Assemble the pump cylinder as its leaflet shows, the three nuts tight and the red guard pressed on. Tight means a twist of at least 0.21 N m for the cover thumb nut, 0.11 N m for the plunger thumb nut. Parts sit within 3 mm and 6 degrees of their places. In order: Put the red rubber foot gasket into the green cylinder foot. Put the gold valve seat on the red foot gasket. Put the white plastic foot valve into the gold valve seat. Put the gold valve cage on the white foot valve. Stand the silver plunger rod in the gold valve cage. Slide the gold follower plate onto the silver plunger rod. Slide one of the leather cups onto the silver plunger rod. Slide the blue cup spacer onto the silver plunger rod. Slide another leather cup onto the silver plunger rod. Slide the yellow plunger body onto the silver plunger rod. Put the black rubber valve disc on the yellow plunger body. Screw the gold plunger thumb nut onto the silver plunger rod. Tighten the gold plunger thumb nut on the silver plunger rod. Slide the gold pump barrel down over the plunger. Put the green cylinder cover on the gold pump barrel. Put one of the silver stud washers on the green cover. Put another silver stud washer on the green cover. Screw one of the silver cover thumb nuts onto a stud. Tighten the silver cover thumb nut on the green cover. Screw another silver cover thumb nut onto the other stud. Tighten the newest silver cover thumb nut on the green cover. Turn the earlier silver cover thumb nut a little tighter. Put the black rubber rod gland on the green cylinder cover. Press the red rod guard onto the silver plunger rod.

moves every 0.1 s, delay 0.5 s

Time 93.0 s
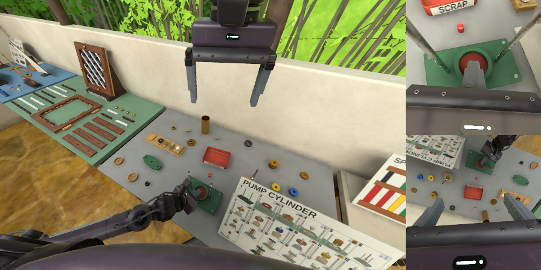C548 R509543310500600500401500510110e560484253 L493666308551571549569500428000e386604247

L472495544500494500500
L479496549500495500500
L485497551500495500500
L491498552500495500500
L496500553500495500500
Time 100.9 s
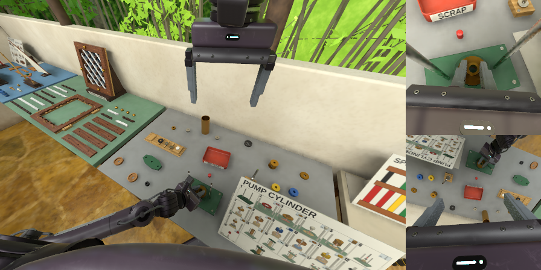C548 R509543310500600500401500510110e560484253 L496666311552571548568500427023e389606246

hold
hold
hold
hold
hold
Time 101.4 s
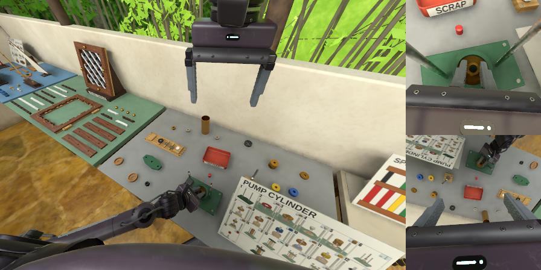C548 R509543310500600500401500511110e560484254 L496670311552571548568500427023e390607246

L498493497
L495487494
L493486491
L489487489
L480490486
L472493486500499500500
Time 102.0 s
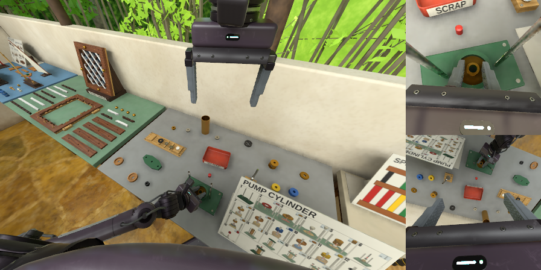C548 R509543310500600500401500511110e560484254 L496669311552571548568500427031e390607246

L468494497
L467495511501499500506
L469495527
L471496539
L476497545500499500500
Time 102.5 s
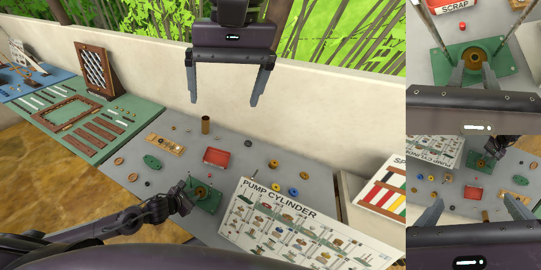C548 R509543310500600500401500510110e560484254 L488663305551571548569500427031e382598245

L480497548
L484497550
L486498551500499501500
L488499552
L490499552500499500500
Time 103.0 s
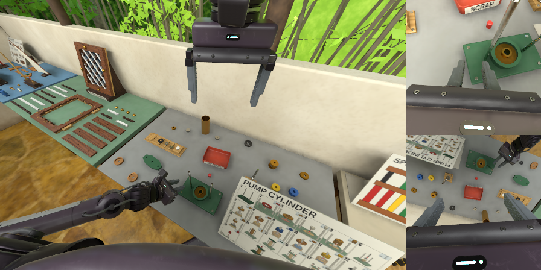C548 R509543311500600500401500511110e560484254 L471661318551570550570500428031e374582248

L491500552
L492501551500499500500
L494502546
L496502538
L497502528
